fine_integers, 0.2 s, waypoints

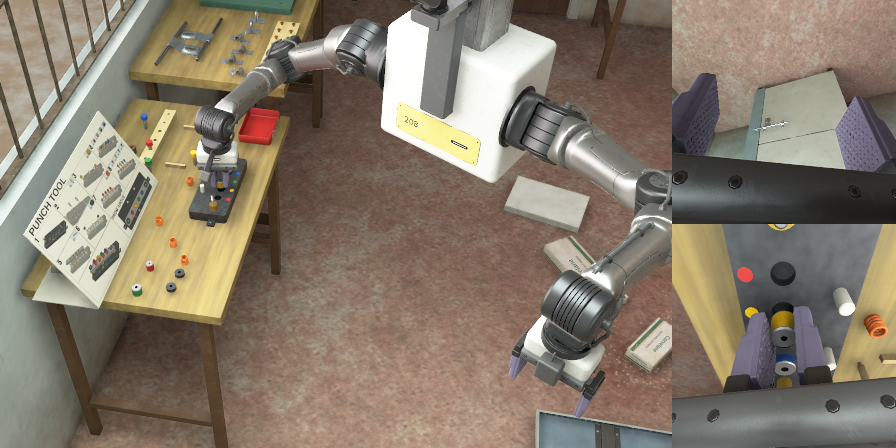R 273 -490 60, 0 0 -100, 63 -78 0, 19. L 577 511 436, 0 0 -100, 0 100 0, 94. Base. Camera 1327 685 1428, -57 -44 -70, -62 78 2
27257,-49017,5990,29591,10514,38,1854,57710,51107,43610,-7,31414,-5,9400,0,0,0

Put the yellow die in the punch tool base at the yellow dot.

27167,-48972,5390,29588,10500,33,27,57714,51101,43613,-8,31414,-6,9400,-8,0,2
